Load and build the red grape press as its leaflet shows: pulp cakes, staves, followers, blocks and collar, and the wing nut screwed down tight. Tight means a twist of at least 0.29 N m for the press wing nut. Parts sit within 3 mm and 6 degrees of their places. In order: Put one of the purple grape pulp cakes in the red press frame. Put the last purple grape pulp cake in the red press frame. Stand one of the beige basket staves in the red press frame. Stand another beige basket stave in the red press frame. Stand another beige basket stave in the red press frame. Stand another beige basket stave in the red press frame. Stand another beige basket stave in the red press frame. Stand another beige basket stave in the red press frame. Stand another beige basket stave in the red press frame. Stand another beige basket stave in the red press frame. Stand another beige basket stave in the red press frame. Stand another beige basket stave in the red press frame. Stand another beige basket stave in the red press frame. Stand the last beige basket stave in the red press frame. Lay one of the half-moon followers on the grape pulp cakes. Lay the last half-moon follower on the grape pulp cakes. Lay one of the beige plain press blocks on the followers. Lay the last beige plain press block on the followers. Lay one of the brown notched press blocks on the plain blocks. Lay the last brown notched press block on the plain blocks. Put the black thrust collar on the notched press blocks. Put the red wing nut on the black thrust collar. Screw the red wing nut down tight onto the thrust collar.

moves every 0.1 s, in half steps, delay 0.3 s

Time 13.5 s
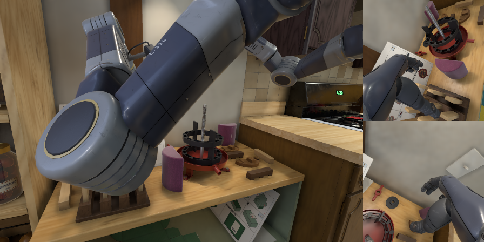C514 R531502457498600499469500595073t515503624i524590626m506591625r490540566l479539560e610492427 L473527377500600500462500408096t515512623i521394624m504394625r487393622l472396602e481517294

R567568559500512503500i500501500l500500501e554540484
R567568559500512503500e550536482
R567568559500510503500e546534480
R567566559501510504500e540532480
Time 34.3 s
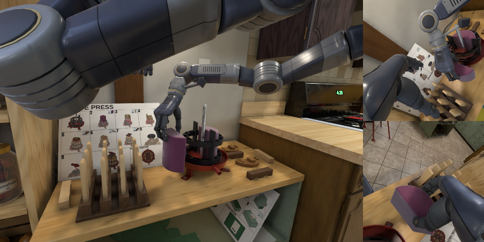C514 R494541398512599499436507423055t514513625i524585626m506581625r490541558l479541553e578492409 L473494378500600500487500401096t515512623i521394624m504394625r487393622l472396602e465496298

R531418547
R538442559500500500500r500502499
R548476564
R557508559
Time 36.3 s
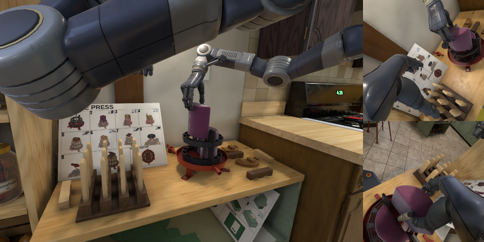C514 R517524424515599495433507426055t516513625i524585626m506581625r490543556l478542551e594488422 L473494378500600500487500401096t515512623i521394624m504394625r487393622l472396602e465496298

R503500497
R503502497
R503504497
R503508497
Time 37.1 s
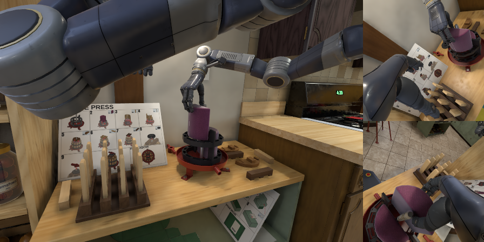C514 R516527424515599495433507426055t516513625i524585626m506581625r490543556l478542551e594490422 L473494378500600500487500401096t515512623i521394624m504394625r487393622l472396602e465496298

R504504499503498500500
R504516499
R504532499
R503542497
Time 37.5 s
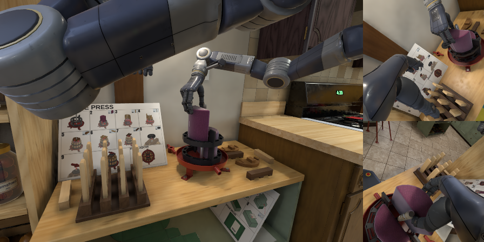C514 R516528424515599496433507426055t517513624i523585626m506580625r490543556l478542551e594490421 L473494378500600500487500401096t515512623i521394624m504394625r487393622l472396602e465496298

R503546497
R503544497
R503538497t502537490
R503528497
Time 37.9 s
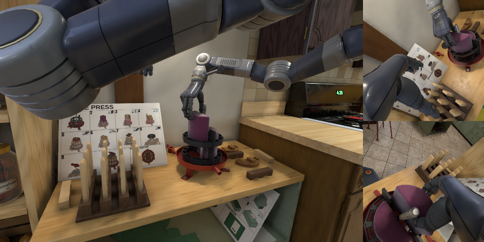C514 R517536424515599497434508426055t517513624i523585626m506580625r490543556l478542551e594494420 L473494378500600500487500401096t515512623i521394624m504394625r487393622l472396602e465496298

R503520497
R504516499
R504508499
hold
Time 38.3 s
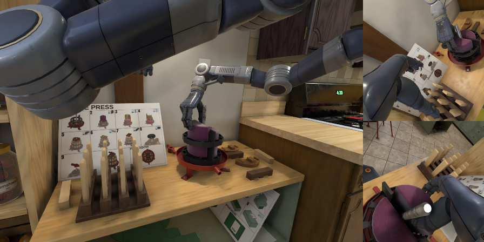C514 R517545424515599497434508426055t517513624i523585626m506580625r490543556l478542551e594497418 L473494378500600500487500401096t515512623i521394624m504394625r487393622l472396602e465496298

R502494499
hold
hold
R503502497
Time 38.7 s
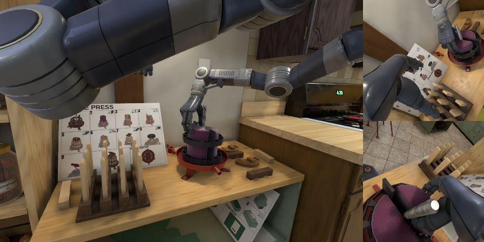C514 R517548424515599497434508426055t516513624i523585626m506580625r490543556l478542551e594498418 L473494378500600500487500401096t515512623i521394624m504394625r487393622l472396602e465496298

R503508497
R503510497
R503506497t501537490i499480498m500481495
R503504497
R503500497e498494501
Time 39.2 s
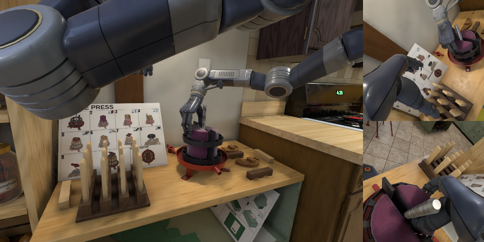C514 R517549424515599497434508426055t516513624i523585626m506580625r490543556l478542551e594498417 L473494378500600500487500401096t515512623i521394624m504394625r487393622l472396602e465496298

R503498497e498494501
Re498496501
hold
hold
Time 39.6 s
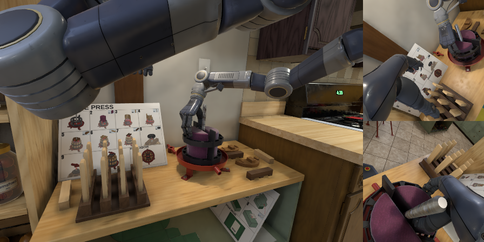C514 R517551424515599497434508426055t514513624i524585626m506581625r490543556l478542551e594498417 L473494378500600500487500401096t515512623i521394624m504394625r487393622l472396602e465496298

Rt505537490
Lr500502500
Li501500500m501500500r500520501l501508504
Li502500500r501552487l503537506
Lm502500500r502563458l507561486
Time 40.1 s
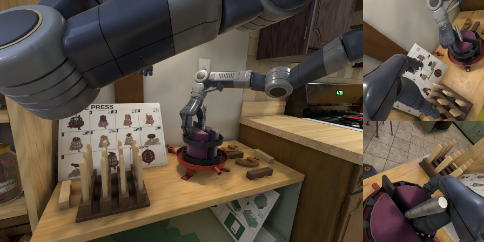C514 R517551424515599497434508426055t514513624i524585626m506580625r490543556l478542551e594498418 L473494378500600500487500401096t515512623i521394624m504394625r487393622l472396602e465496298

Li502500500r502544447l507556457
Lr502516459l505528452
Lr501502485l501504471
Lr500500498l500499493
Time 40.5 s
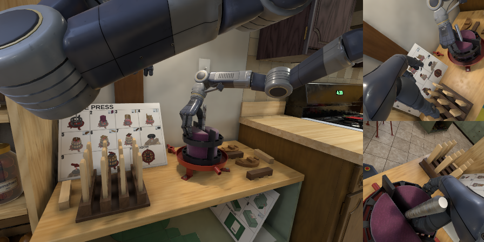C514 R517551424515599497434508426055t515513624i524585626m506580625r490543556l478542551e594498418 L473494378500600500487500401096t515512623i523394624m505394625r489454596l475447601e465496298

R503502497t503529494i498485498m499485496 L503500497500502500500t500496501i500507501m500504500r500500497l500500497
Rt501510499i499495500m500495499 L501512502500508500500t500488501i500515501m500512500l500500498
R503500497t500499500i500501500m500501500 L500526503500516500500t500489501i500514501m500512500
Rt500499500i500503500m500503500 L497540505500526500500t500487500i500511500m500512500
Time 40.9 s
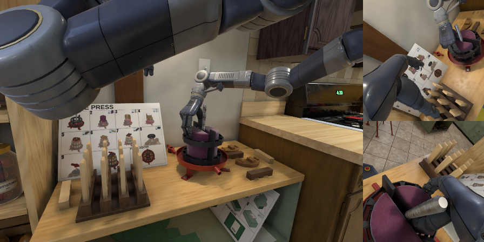C514 R517551424515599497434508426055t515513624i524585626m506580625r490543556l478542551e594498417 L473494378500600500487500401096t515512623i524395624m506394625r490461570l479461562e465496298

Rt500498500i500504500m500504500 L494552508500532500500t500488500i500511500m500512500
Rt500498500i500505500m500505500 L494556508501534502500t500487500i500511500m500512500e517528504
R503498500501500502500t500492499i500507500m500506500r500498503l500498504 L495558507501534502500t500487500i500511500m500512500e514522504
Rt500493500i500503500r500499503l500499503 L495558507500536500500t500488500i500512500m500512500
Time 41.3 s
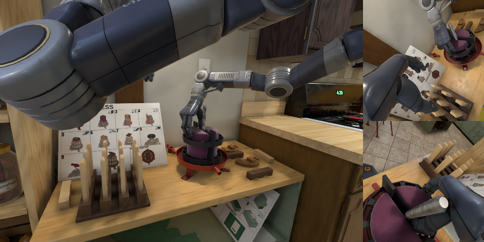C514 R517551424515599496434508426060t515509624i524587626m506582625r490543556l478542551e594498417 L472501379500600500472500404073t515498624i524411626m506408625r490460566l479461560e467502299

Rt500497500i500499500r500498507l501498506 L496556508500536500500t500490500i500512500m500512500
R504498499i500496500r500499503 L495556509500534500500t500491500i500506500m500511500
R504494499t501500500r500500502l500500503 L494556508501534502500t500492500i500505500m500505500
R504474499r500500502l500500502 L495558507501536502500t500497500i500502500m500504500
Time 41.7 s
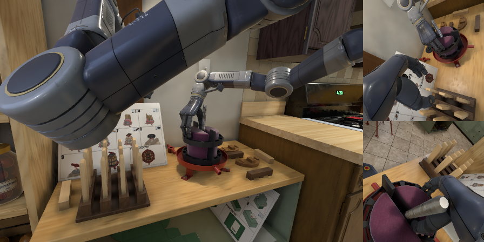C514 R516551424515599497434508426071t514504624i524593626m506588625r490542559l478540553e594498417 L470514381500600500448500415043t515483624i524426626m506423625r490460566l479461560e470507301

R503446497t502500500l500500502 L495556507501536502500m500501500
R503418497 L495556507500536500500t500495499i499504499m500505499r500499499l500500499e494498521
R504400499t501500500r500500502 L494556508498534501500t500498500i500500499m500501500r500499500l501500500e492494522
R503390500t499500500l501500501 L494554508500534503500i500499500l501500500e493496526
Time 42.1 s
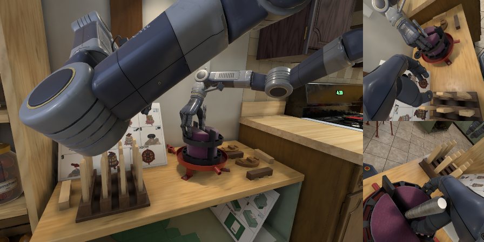C514 R516548424515599497434508426069t515504624i524589626m506588625r490541563l478540558e594497419 L468527383500600500427500431028t515475624i524433626m506432625r490460566l479461560e471510304

R506390498 L495552507501532502500l500500501e493498526
R524398498500508500500r500499501 L497542505500526500500
R548408502500516503500 L498528504500518500500
R576436505500524503500r500499501e578510526 L501512502
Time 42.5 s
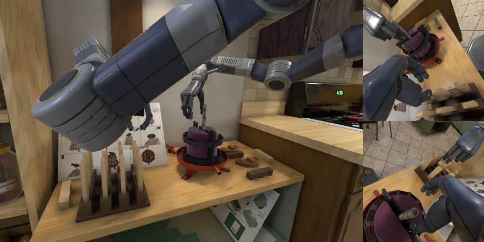C514 R517526425514599497433508426069t515504624i524589626m506588625r490541565l479539559e594488422 L466540385500600500412500453025t515473624i524433625m506433625r490459566l479461560e470509309

R600466505501532504500e602534520
R610486505501536504500e612548507
R610496505501536504500e611550494
R609500503501536504500
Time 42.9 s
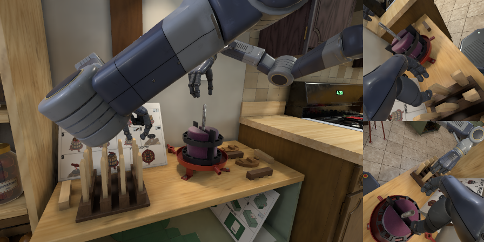C514 R529510425512599496424507436069t515504624i524589626m506588625r490540566l479539559e610491427 L465545386500600500407500463026t515473624i524432626m506433625r490459566l479461560e469509311

R609502503503538503500
R610500505503536503500 L502498499500502500500
R612500507503536503500e602530460
R610500505503536503500e605518455
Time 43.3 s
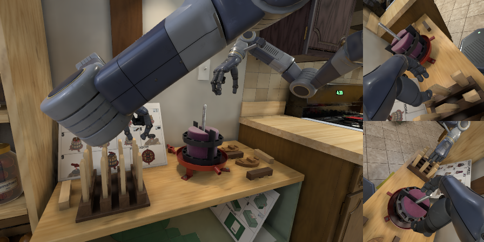C514 R552508427506600495409504460069t515504624i524589626m506588625r490540566l479539559e634502424 L465545386500600500407500462026t515473624i524432626m506433625r490459566l479461560e469509311

R609500503504536502500e596518447
R608498505504536502500e593510439
R600498505504534502500e584508436
R581500504504526502500e565502444
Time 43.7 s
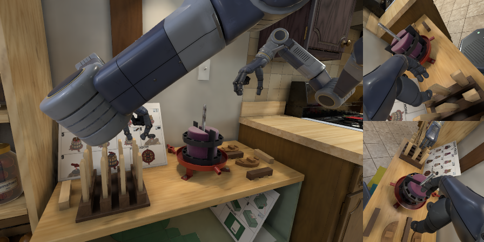C514 R576509428502600497401502487069t515504624i524589626m506588625r490540566l479539559e656508413 L465545386500600500407500463026t515473624i524432626m506433625r490459566l479461560e469509312

R558500501503518500500e551494458
R531500500502510499500e529492479
R510500500
hold
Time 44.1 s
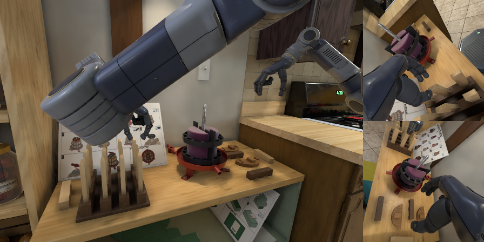C514 R595509429500600500400500510069t515504624i524589626m506588625r490540566l479539559e671509401 L466545386500600500407500463026t515473624i524432626m506433625r490459566l479461560e469509312

hold
hold
hold
hold
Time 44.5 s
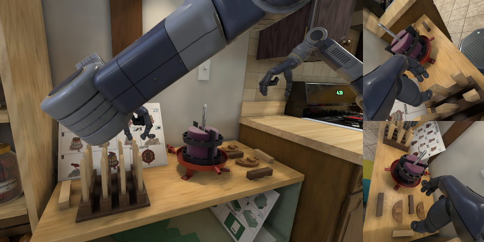C514 R597509430500600500401500513069t515504624i524589626m506588625r490540566l479539559e673508400 L465545386500600500407500463026t515473624i524432626m506433625r490459566l479461560e469509312

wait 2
L500520497
R500500497 L500542497501498502500
L500546497
L500538497
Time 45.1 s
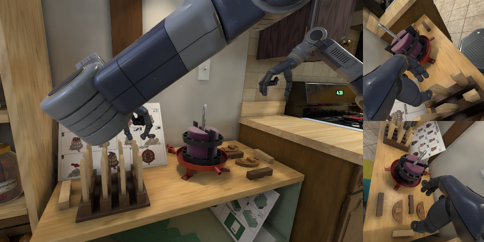C514 R597509430500600500401500513069t515504624i524589626m506588625r490540566l479539559e673508400 L465547386500600500407500463026t515473624i524432626m506433625r490459566l479461560e470510312

L502522499
L502508499500500500500
L502500499
hold
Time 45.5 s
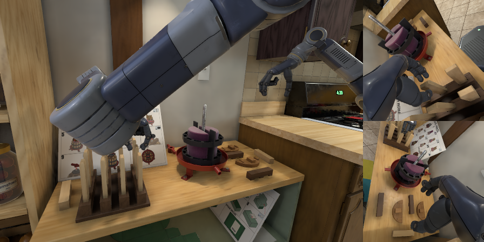C514 R597509429500600500401500513069t515504624i524589626m506588625r490540566l479539559e672508400 L465555385500600500407500462026t515473624i524432626m506433625r490459566l479461560e472513311

Lt500495500i500505500m500504500
Lm500505500
Lt500495500i500506500m500505500
Lt500495500i500506500m500505500
Lt500496500i500506500m500505500
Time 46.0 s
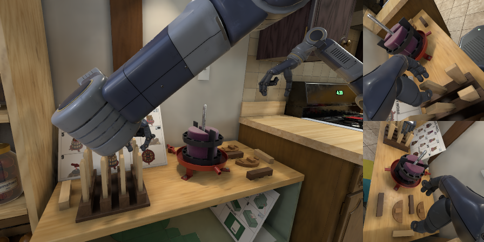C514 R597509429500600500401500513069t515504624i524589626m506588625r490540566l479539559e672508400 L465555386500600500407500462022t515471624i524434626m506435625r490459566l479461560e472513311

Lt500496500i500506500m500505500
Li500506500m500505500
Lt500496499i500503499m500502499l500500499
Lt501488496i499505497m500504497r500500498l500500498
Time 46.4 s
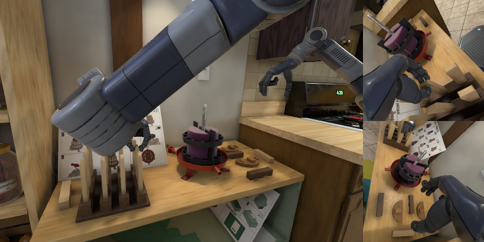C514 R597509429500600500401500513069t515504624i524589626m506588625r490540566l479539559e672508400 L465555386500600500407500462010t515466625i524441626m506441626r490459566l479461560e472513311

Lt502481493i498507496m500506496r500500497l501500497
L502496499t502480493i498508497m500508496
L502474499i498510497r500500497l501499497
L502446499m499509496r500500497
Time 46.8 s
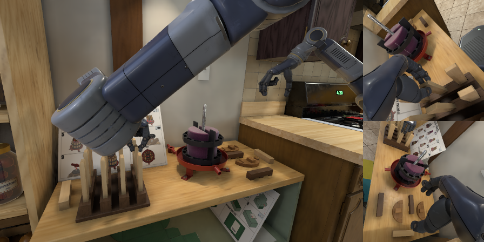C514 R597509429500600500401500513069t515504624i524589626m506588625r490540566l479539559e672508400 L465555385500600500407500462008t515465625i524443625m506442625r490459565l478461559e472513311

L502422499l501500498e476470502
L500404497r500500497l500500498e468458503
L500396497e461436496
L502394499r500500497l500500498e455418493
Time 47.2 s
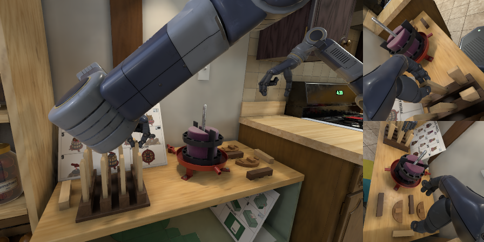C514 R597509429500600500401500513069t515504624i524589626m506588625r490540566l479539559e672508400 L465547386500600500407500462007t515464624i524443626m506442625r490459562l479460556e469509311

L502394499r500499497l500499498e458410493
L504396502e466416502
L511400517e475432520
L522410533500496500500r499499499l500499499e482448538
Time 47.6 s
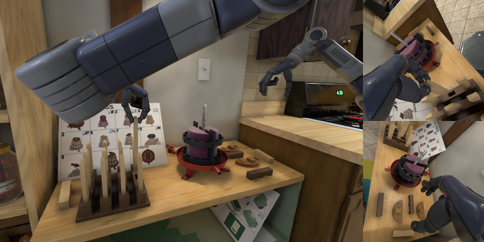C514 R597509429500600500401500513069t515504624i524589626m506588625r490540566l479539559e672508400 L465525385499600500407500463007t515465624i524443626m506442625r490460559l479460553e461493310

L534436557500494500500e488462554
L545464577500494500500e493472568
L553484586500492500500e500484572
L555496589500490500500e506490573
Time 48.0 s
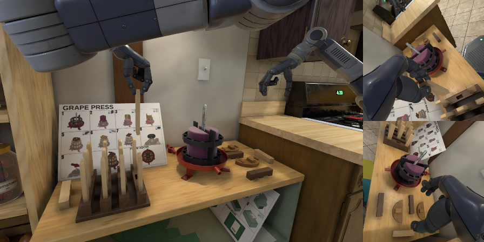C514 R597509429500600500401500513069t515504624i524589626m506588625r490540566l479539559e672508400 L468505391499600500408499461007t515465624i524443626m506442625r490458557l478459552e456481317

L560500585502492499500e510492572
L565500579502492499500e513492569
L573500572503490500500e518500568
L579498567501490502500
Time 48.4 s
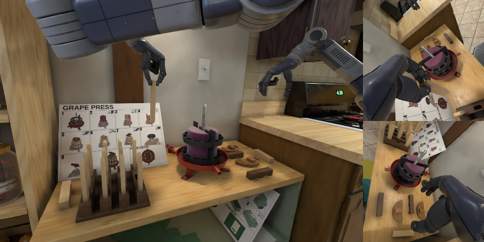C514 R597509430500600500401500513069t515504624i524589626m506588625r490540566l479539559e672508400 L480502410500600499410500455007t515465624i524443626m506442625r490458557l478459551e457478333

L587498558501492502500
L592498549503492500500
L597498536502492499500e521498545
L600498527502490499500e520494540
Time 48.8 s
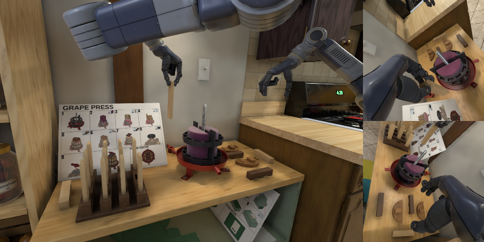C514 R597509429500600500401500513069t515504624i524589626m506588625r490540566l479539559e672508400 L495502426500600499414499450007t515465624i524443626m506442625r490458557l478459551e461477347

L601500518501490502500e523490543
L602500514500492500500e526492544
L601502513502494499500e528492544
L593506512502494499500e529492541
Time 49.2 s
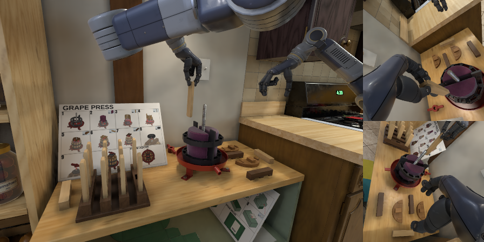C514 R597509430500600500401500513069t515504624i524589626m506588625r490540566l479539559e672508400 L517502435500600500417500444007t515465624i524443626m506442625r490458557l478459551e466476357

L568514507502494499500e523500531
L541518503
L516512500
L503504497
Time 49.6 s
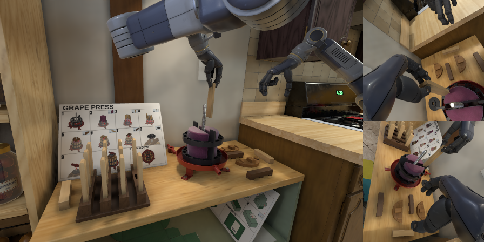C514 R598509430500600500401500513069t515504624i524589626m506588625r490540566l479539559e673508400 L538503438500600499420500440007t515465624i524443626m506442625r490458557l478459551e472474365

hold
hold
hold
hold
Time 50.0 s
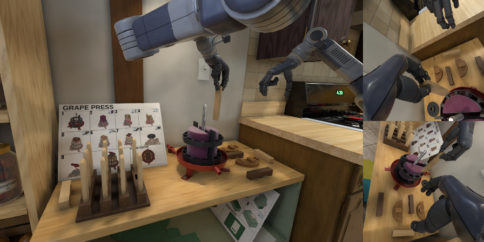C514 R597509430500600500401500513069t515504624i524589626m506588625r490540566l479539559e673509400 L541506438500600500421500439007t515465624i524443626m506442625r490458557l478459551e473475366

L497498497
L495500497
hold
Lt503482494i497511496m500508497r500499499
L500498497
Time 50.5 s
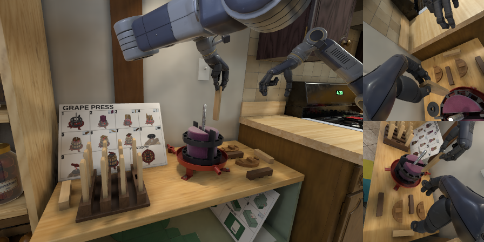C514 R598509430500600500401500513069t515504624i524589626m506588625r490540566l479539559e673509400 L541506438500600500421500439007t515465624i524443626m506442625r490458557l478459551e472475366

hold
L500500497500498500500
L502506496502496499500
L502516496502496496500
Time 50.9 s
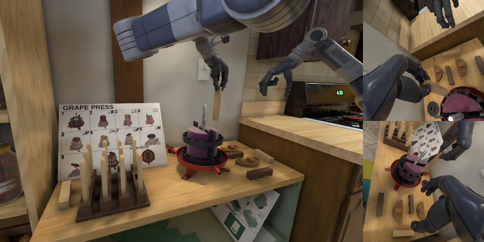C514 R598509430500600500401500513069t515504624i524589626m506588625r490540566l479539559e673509400 L541506438500600500421500439007t515465624i523443626m507443625r490457556l478459551e472475366

L500528497
L500540497
L500548497
L500544497
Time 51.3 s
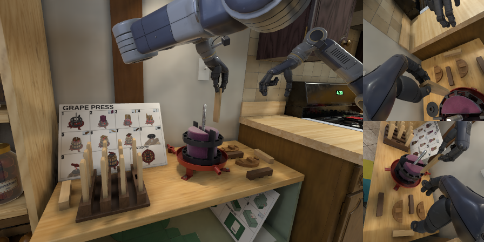C514 R598509430500600500401500513069t515504624i524589626m506588625r490540566l479539559e673509400 L541509438502600501422502437007t516465624i523443626m507443625r490457556l478459551e472478365

L497532497
L499520496e500504497
L500512497
L500508497
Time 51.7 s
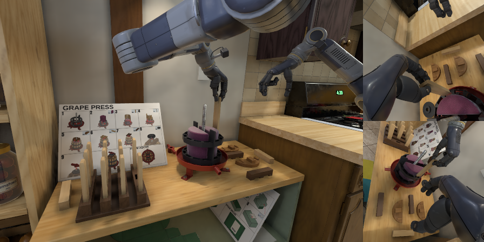C514 R597509430500600500401500513069t515504624i524589626m506588625r490540566l479539559e673509400 L541518438502600501422502437007t516465624i523443626m507443625r490457556l478459551e472484363

L500510497
L499508498
hold
hold
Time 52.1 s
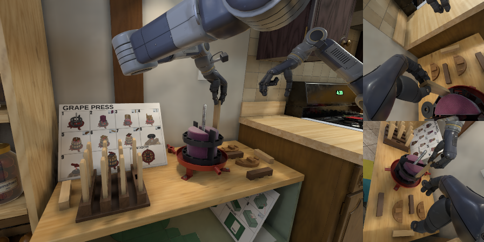C514 R598509429500600500401500513069t515504624i524589626m506588625r490540566l479539559e673508400 L541521438502600501422502437007t516465624i523443626m507443625r490457556l478459551e472485363

hold
L500512497501502502500
L500528497501504502500
L500544497
L500550497
